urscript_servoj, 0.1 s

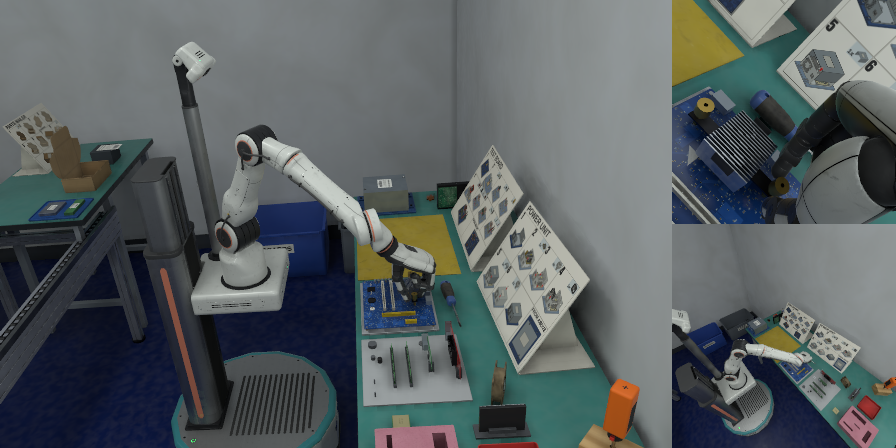R joints 37 20 99 29 52 -94, 609 -266 51, 0 -1 -100, 96 28 -1, 9, tips 20 45 177, 25 87 178, 9 64 99, -14 59 88, -31 58 79. Torso joints 429. Base. Camera 513 -1717 1048, -7 89 -46, 100 3 -9
servoj([0.6438, 0.3503, 1.7356, 0.5012, 0.9103, -1.6425])
rq_move(238)
set_thumb([0.020, 0.045, 0.177])
set_index([0.025, 0.087, 0.178])
set_middle([0.009, 0.064, 0.099])
set_ring([-0.014, 0.059, 0.088])
set_little([-0.031, 0.058, 0.079])
set_torso([0.429])
set_base([0.000, 0.000, 0.0000])

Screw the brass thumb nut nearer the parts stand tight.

servoj([0.6437, 0.3504, 1.7348, 0.5003, 0.9106, -1.6415])
rq_move(255)
set_thumb([0.006, 0.052, 0.177])
set_index([0.038, 0.081, 0.178])
set_middle([0.009, 0.063, 0.099])
set_little([-0.030, 0.058, 0.079])
set_base([0.000, 0.000, -0.0001])
